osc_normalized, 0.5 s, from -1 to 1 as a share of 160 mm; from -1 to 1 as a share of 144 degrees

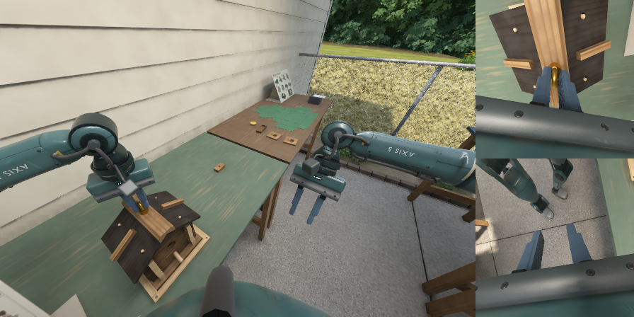R 333 -192 224, -38 33 -86, 65 76 0, 34. L 385 222 241, 1 1 -100, -45 89 0, 12. Base. Head -5 38. Camera 115 -8 588, 78 -7 -62, -9 -100 0

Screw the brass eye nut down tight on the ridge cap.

[0.000, 0.000, 0.000, 0.000, 0.000, 0.000, 0.38, 0.000, 0.000, 0.000, 0.000, 0.000, -0.149, 0.78, 0.000, 0.000, 0.000, 0.000, 0.000]
